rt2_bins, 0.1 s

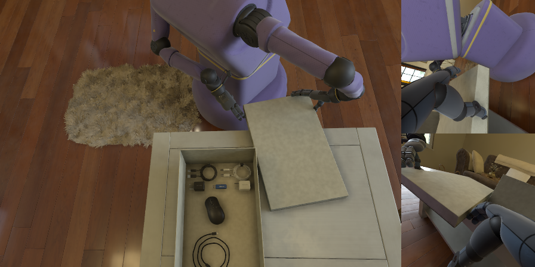R 300 262 458, -26 25 -93, 36 92 15, 83, tips 17 -11 104, 26 89 107, 7 89 107. L 92 494 485, 42 -5 -90, -18 97 -14, 83, tips 29 -13 106, 26 -130 84, 7 -130 84. Camera 834 758 1649, -25 -39 -89, -72 69 -10

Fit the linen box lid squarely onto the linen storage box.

0 128 128 129 128 128 128 0 128 128 128 128 129 128 128 128 128 129 128 129 133 126 134 0 128 128 128 128 128 128 128 128 128
